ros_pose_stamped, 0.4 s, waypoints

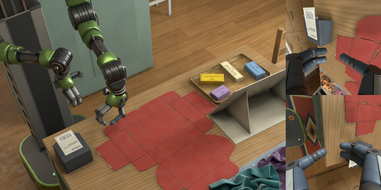R 404 -2 110, 37 2 -93, 93 4 37, 29, tips 0 -23 130, 12 22 131, -12 22 131. L 597 43 115, 11 -61 -79, 4 79 -61, 29, tips 0 23 129, 12 -22 130, -12 -22 130. Base. Camera 1629 -406 1293, -62 38 -68, 57 82 -7
right_pose: {position: {x: 0.4037, y: -0.0015, z: 0.1095}, orientation: {x: 0.679, y: 0.709, z: 0.139, w: 0.129}}
right_gripper: {position: 0.0286}
right_thumb: {thumb_x: 0.0000, thumb_y: -0.0234, thumb_z: 0.1296}
right_index: {index_x: 0.0115, index_y: 0.0223, index_z: 0.1307}
right_middle: {middle_x: -0.0115, middle_y: 0.0223, middle_z: 0.1307}
left_pose: {position: {x: 0.5966, y: 0.0430, z: 0.1149}, orientation: {x: 0.000, y: 0.945, z: -0.321, w: 0.057}}
left_gripper: {position: 0.0286}
left_thumb: {thumb_x: 0.0000, thumb_y: 0.0233, thumb_z: 0.1293}
left_index: {index_x: 0.0115, index_y: -0.0224, index_z: 0.1302}
left_middle: {middle_x: -0.0115, middle_y: -0.0224, middle_z: 0.1302}
base: {forward: 0.0000, left: 0.0000, turn_left: 0.000}

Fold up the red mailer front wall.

right_pose: {position: {x: 0.4075, y: 0.0045, z: 0.1081}, orientation: {x: 0.679, y: 0.710, z: 0.135, w: 0.131}}
right_gripper: {position: 0.0291}
right_thumb: {thumb_x: 0.0000, thumb_y: -0.0236, thumb_z: 0.1297}
right_index: {index_x: 0.0115, index_y: 0.0226, index_z: 0.1308}
right_middle: {middle_x: -0.0115, middle_y: 0.0226, middle_z: 0.1308}
left_pose: {position: {x: 0.6004, y: 0.0488, z: 0.1122}, orientation: {x: -0.001, y: 0.944, z: -0.325, w: 0.056}}
left_gripper: {position: 0.0292}
left_thumb: {thumb_x: 0.0000, thumb_y: 0.0237, thumb_z: 0.1291}
left_index: {index_x: 0.0115, index_y: -0.0229, index_z: 0.1304}
left_middle: {middle_x: -0.0115, middle_y: -0.0229, middle_z: 0.1304}
base: {forward: 0.0445, left: 0.0886, turn_left: -0.004}
